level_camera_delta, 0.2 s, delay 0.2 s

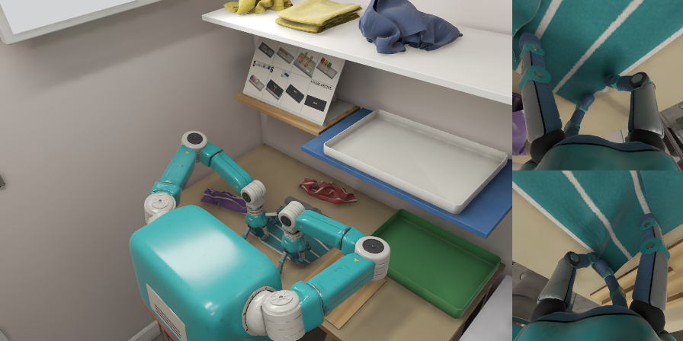R 39 1129 994, 0 100 0, 68 0 -73, 0, tips 0 -6 122, 75 0 122, 0 4 119, -75 0 122. L -87 1144 1137, 0 100 0, 68 -1 -73, 25, tips 0 22 120, 89 0 115, 0 -16 117, -91 0 113. Base. Camera 1153, -5 59 80, 100 8 0

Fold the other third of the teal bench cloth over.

R500500500500500500500t500513491i500500500m500486490r500500499 L498503502501500501505t500505504i508500493m500498506r494500496
